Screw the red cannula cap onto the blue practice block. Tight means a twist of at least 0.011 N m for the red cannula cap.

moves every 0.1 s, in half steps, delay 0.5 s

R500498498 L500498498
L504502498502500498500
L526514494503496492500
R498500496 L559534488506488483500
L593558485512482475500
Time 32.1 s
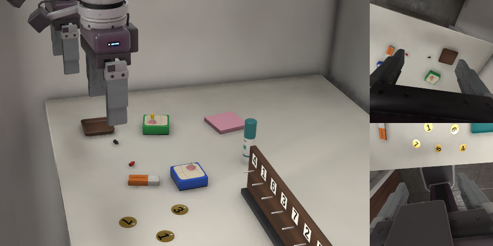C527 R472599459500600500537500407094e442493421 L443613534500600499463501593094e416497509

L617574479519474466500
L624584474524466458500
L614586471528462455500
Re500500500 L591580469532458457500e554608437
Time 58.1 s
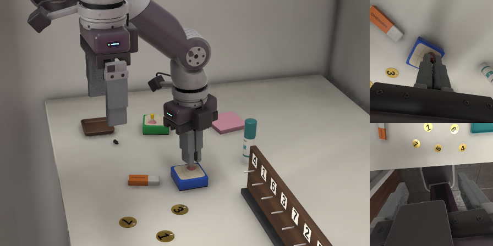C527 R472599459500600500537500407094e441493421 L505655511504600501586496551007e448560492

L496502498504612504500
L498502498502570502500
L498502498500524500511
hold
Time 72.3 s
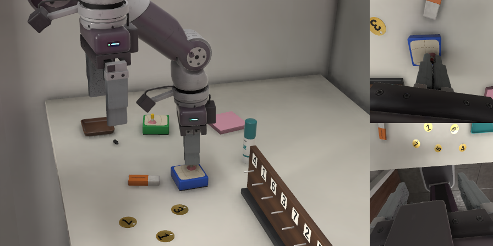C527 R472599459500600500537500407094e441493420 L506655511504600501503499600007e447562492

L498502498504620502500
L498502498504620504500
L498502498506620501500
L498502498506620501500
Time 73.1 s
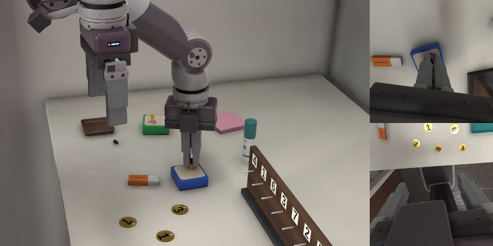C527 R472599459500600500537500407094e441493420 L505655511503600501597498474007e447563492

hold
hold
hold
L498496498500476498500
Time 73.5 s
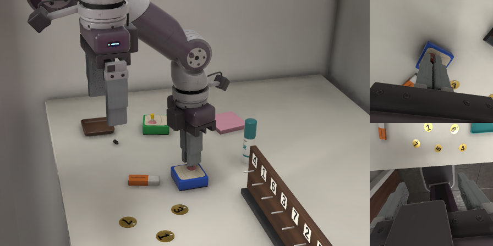C527 R472599459500600500537500407094e441493420 L505655511503600501554499416007e447562492

L498496498498434498500
L498496498496404498500
L496496498496394498500
L498496498498394498500
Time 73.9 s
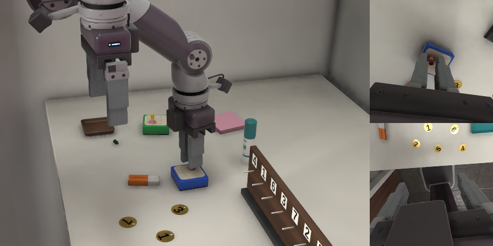C527 R472599459500600500537500407094e441493420 L506656511503600501552499414018e447563492

L498498498498394498500
L496498498496394498500
L496496498496394496500
L498496498496396498500
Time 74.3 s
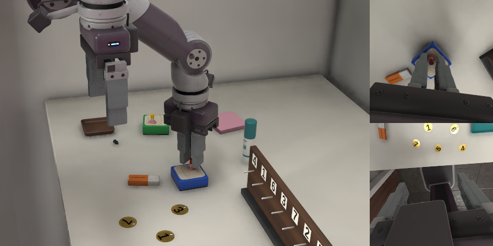C527 R472599459500600500537500407094e441493420 L506656511503600501587497451018e447563492

L498498496496394498500
L498498498496394498500
L498496498496396498500
L496496498496396498500
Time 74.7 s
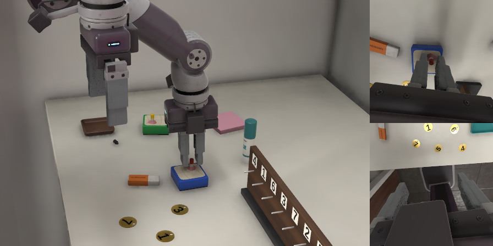C527 R472599459500600500537500407094e441493420 L505656511503600501596497528018e447562492

L496496498496396496500
L496498498496394496500
L498496498496394498500
L498496498496418498500
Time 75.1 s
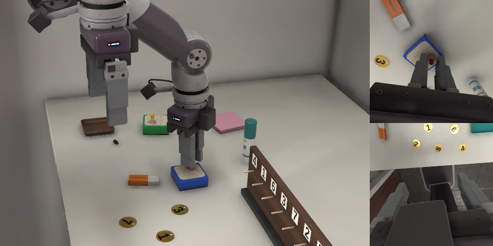C527 R472599459500600500537500407094e441493420 L506656511503600501547498588018e447562492

L498498498498460498500
L498498498500490500500
hold
hold
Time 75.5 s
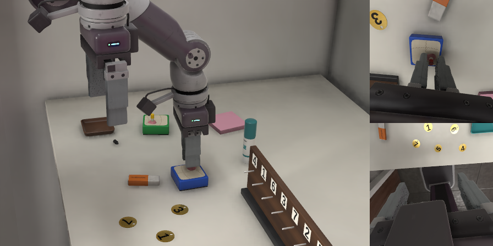C527 R472599459500600500537500407094e441493420 L505656511503600501471500596018e447561492

L498496498
L498494498500500500497
hold
L498496498500500500497
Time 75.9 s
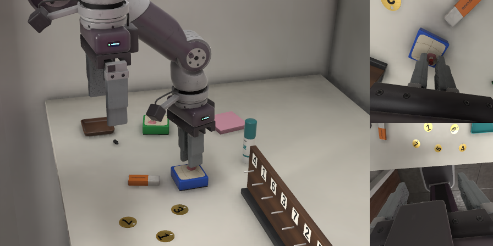C527 R472599459500600500537500407094e441493420 L505656511503600501446501584018e447561492

L498498498
L498498498500500500497
hold
L498498498500500500497
hold
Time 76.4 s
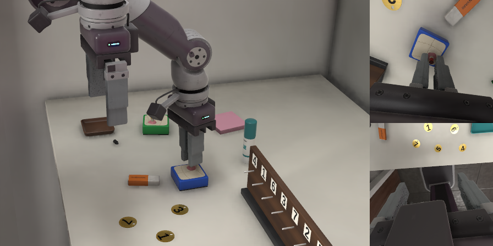C527 R472599459500600500537500407094e441493420 L506655511503600501446501584015e447561492

L498498496502508500500
L498498496502544500500
L498500498502584502500
L496500498504602502500
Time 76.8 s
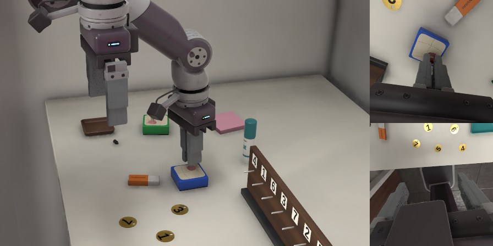C527 R472599459500600500537500407094e441493420 L506655511503600501446501584008e447562492

L496500498504606502500
L496502498504606502500
L496502498504606502500
L496502498506604501500
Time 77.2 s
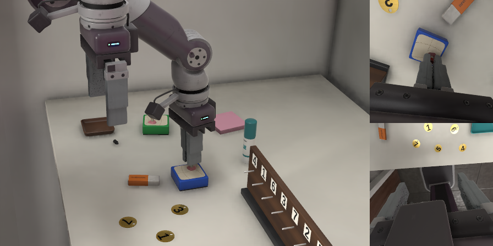C527 R472599459500600500537500407094e441493420 L506655511503600501458500591007e447561492

L498502500506606501500
L498504500506606503500
L498504500504606504500
L498504500504606502500
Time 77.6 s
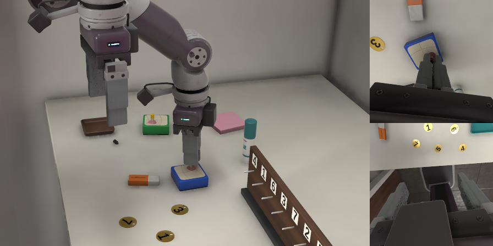C527 R472599459500600500537500407094e441493420 L506655511503600501534498594007e447562492

L498504500504606500500
L498504498506604501500
L498504498506606501500
L498502498504606502500
